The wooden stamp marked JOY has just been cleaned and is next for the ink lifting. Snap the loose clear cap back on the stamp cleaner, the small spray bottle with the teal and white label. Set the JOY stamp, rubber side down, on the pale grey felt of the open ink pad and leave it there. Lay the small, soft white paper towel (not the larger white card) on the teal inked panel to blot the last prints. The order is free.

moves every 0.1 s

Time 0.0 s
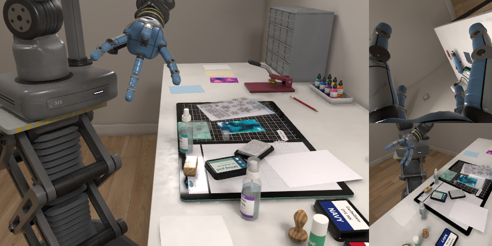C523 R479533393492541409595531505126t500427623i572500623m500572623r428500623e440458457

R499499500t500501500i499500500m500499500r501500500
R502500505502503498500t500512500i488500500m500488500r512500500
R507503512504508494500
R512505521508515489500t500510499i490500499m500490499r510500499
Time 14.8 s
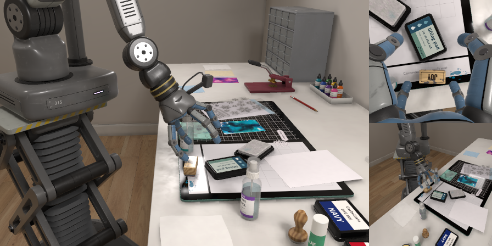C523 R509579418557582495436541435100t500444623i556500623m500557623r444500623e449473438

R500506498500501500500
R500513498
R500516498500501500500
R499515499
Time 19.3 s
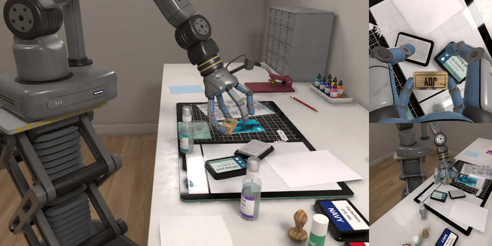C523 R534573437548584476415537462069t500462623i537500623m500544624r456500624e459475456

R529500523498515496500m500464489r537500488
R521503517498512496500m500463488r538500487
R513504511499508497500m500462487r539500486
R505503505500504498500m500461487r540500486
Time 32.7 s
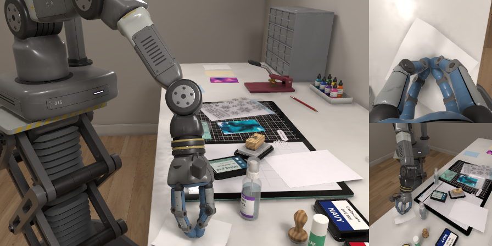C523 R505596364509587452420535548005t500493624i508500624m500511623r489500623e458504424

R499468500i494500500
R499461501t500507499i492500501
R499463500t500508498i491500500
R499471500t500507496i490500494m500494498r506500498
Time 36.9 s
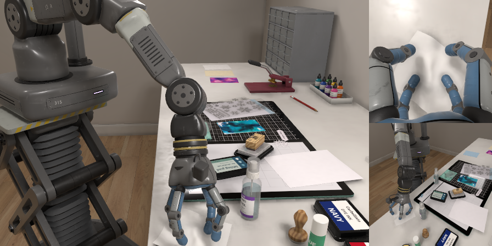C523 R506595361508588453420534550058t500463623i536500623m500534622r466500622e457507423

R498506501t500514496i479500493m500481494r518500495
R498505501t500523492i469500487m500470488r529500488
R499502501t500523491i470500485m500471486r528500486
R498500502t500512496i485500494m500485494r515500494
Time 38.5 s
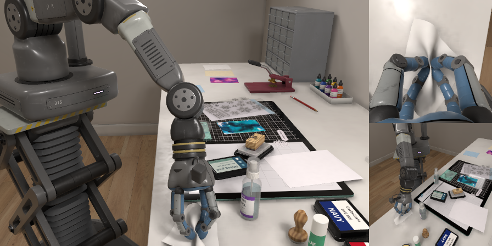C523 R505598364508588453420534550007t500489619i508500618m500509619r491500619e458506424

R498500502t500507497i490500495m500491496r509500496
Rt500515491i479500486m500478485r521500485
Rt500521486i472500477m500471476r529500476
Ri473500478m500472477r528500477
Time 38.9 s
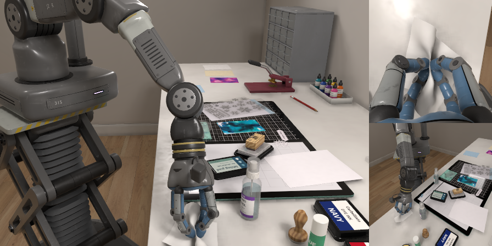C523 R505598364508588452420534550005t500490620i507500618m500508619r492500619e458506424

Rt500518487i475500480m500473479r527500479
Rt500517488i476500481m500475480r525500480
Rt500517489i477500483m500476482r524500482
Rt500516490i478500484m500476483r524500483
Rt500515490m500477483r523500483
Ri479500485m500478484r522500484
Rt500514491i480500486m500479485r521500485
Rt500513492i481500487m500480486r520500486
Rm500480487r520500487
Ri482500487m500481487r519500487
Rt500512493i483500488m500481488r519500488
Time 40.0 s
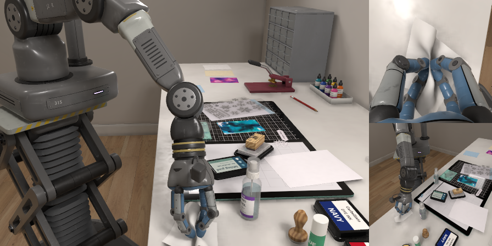C523 R505598364508588452420534550005t500490620i507500619m500509620r492500620e458506424

Ri483500489m500482488r518500488
Ri484500489m500482489r518500489
Rt500511493m500483489r517500489
Rt500510494i485500490m500484490r516500490
Ri486500491
Rm500485491r515500491
hold
Rt500509495i486500492
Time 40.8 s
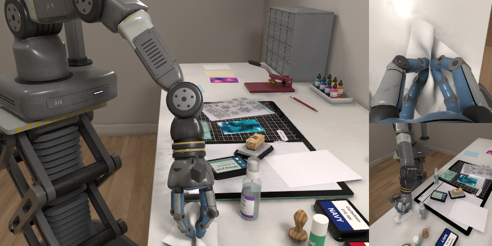C523 R505598364508588452420534550006t500490620i508500620m500509620r492500620e458506424

Ri487500492
Rm500486492r514500492
hold
Rt500508496i488500493m500487493r513500493
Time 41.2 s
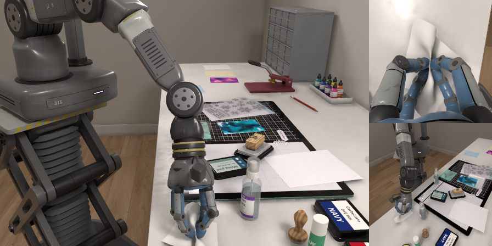C523 R505598364508588452420534550006t500490621i508500620m500509620r491500620e458506424

hold
Ri489500494m500488494r512500494
Rt500507496i490500494m500489494r511500494
Rt500506497i491500495m500490495r510500495
R499499500t500511493i484500490m500483489r517500489
R499496500t500517489i477500483m500476483r524500483
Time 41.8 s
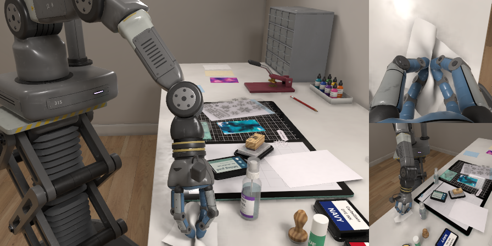C523 R505598364508588453420534550006t500490621i507500620m500509620r491500620e458506424

R499491500m500476482r525500482
R498487500t500517489i477500483m500476482
R498482500
R499476500
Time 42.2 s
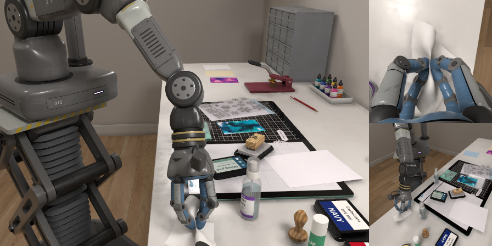C523 R505592364508588452420534550005t500490621i507500620m500508620r492500620e458502425

R499472500
R499470500
R499471500
R499476500
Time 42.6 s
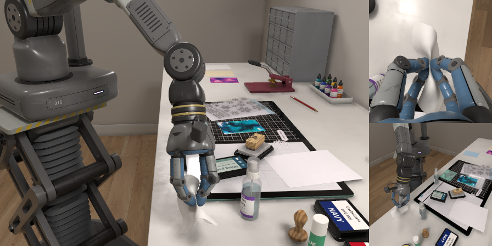C523 R505580364508588452420534550005t500490621i507500620m500508620r492500620e456493426

R499484500
R499492500
hold
hold
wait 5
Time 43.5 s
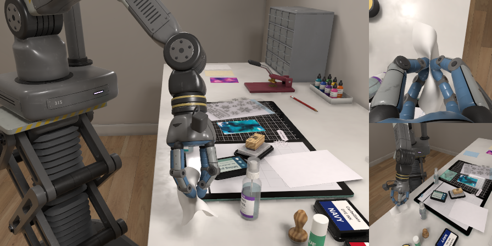C523 R505577364508588452420534550005t500490621i507500620m500508620r492500620e455491427

hold
hold
hold
hold
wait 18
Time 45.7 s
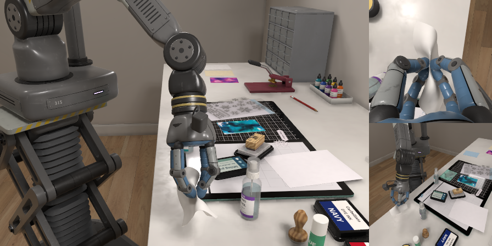C523 R505577364508588452420534550005t500490621i507500620m500508620r492500620e455491427

hold
hold
hold
hold
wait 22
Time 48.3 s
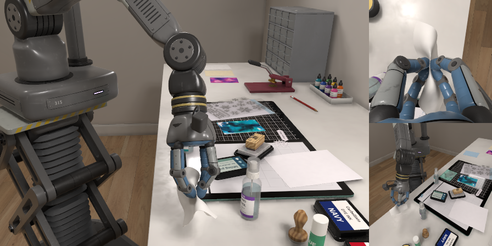C523 R505577364508588452420534550005t500490621i507500620m500508620r492500620e455491427

hold
hold
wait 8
R499491500500499500500
R499481501500498500500
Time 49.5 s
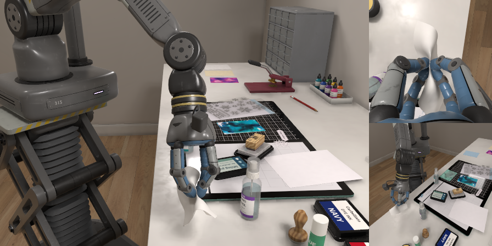C523 R505576364508588452420534549005t500490621i507500620m500508620r492500620e455490427

R500469505500496500500
R501460510499495500500
R504458520499493499500
R508460530500492499500
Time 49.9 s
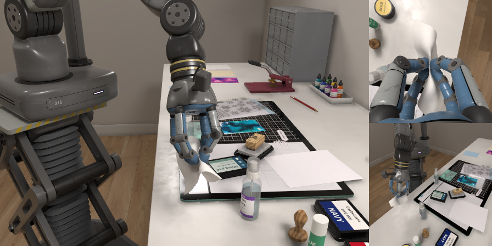C523 R506561369512587452417535543005t500490621i507500620m500508620r492500620e451479432

R511470540500491500500
R513481547500491500500
R514492550500490500500
R513499551499490500500m500476482
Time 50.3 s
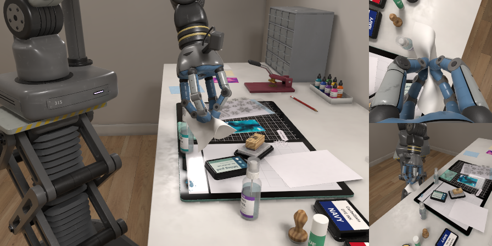C523 R512553388519587454412535531005t500490621i507500620m500508620r492500620e449470443

R513504551499489499500
R513508550500489499500
R513510549500489499500
R514512550500489499500
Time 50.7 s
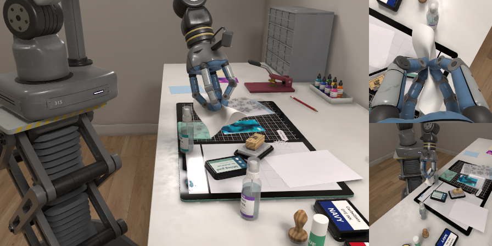C523 R518556410527586456408537516005t500490621i507500620m500508620r492500620e450467452

R513513550500488499500
R513514550499488499500
R512515549499489500500
R513515548500489500500
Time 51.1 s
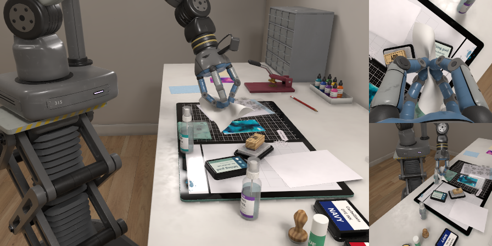C523 R524563432534585460407537499005t500490621i507500620m500508620r492500620e454469461

R513515548500489499500
R513514548500489499500
R513514549500490499500
R513514550500490499500
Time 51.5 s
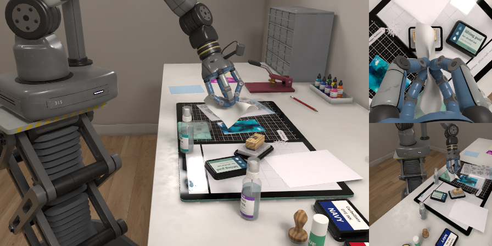C523 R530569454541585466409538485005t500490621i507500620m500508620r492500620e458474470

R514512550499491499500
R513510549499491499500
R512508546500492499500
R511505540501494500500
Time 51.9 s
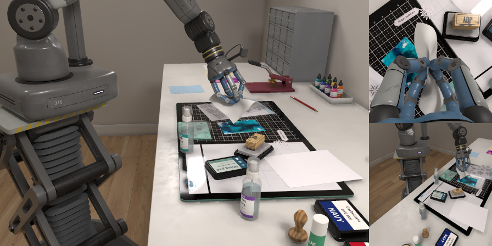C523 R536575475546584470412538473005t500490621i507500620m500508620r492500620e462480480

R508502530500496500500
R505501521500497499500
R502499510
R500498503
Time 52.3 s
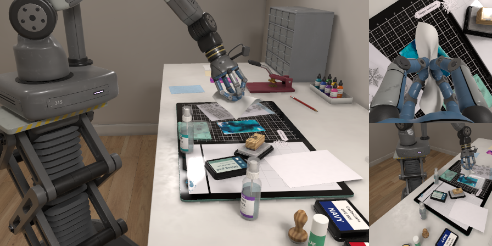C523 R539576485547584472413538469005t500490621i507500620m500508620r492500620e463484485

R499498500
hold
hold
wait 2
R503508498
